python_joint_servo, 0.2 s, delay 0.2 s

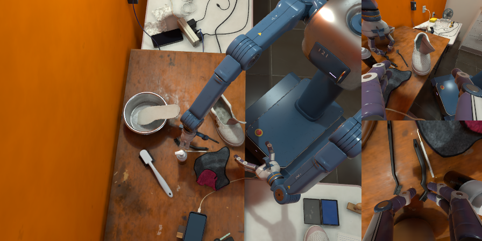R joints 101 -3 54 -3 -41 -22, 681 -207 56, 8 -4 -100, 88 47 5, 22, tips 0 -20 145, 12 19 147, -12 19 147. L joints 109 1 78 -118 73 120, 540 33 166, -23 -85 -47, -97 26 0, 125, tips 0 71 146, 12 -71 147, -12 -70 147. Torso joints 747. Camera 992 173 1576, -21 -29 -93, -76 65 -3
right.servo_j([1.754, -0.053, 0.939, -0.058, -0.723, -0.392])
right.gripper.move(0.022)
right.move_thumb(0.000, -0.020, 0.145)
right.move_index(0.012, 0.019, 0.147)
right.move_middle(-0.012, 0.019, 0.147)
left.servo_j([1.896, 0.019, 1.355, -2.056, 1.280, 2.098])
left.gripper.move(0.125)
left.move_thumb(0.000, 0.071, 0.146)
left.move_index(0.012, -0.071, 0.147)
left.move_middle(-0.012, -0.070, 0.147)
torso.move(0.747)

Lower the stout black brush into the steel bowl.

right.servo_j([1.740, -0.054, 0.917, -0.060, -0.732, -0.390])
right.move_thumb(0.000, -0.020, 0.146)
left.gripper.move(0.124)
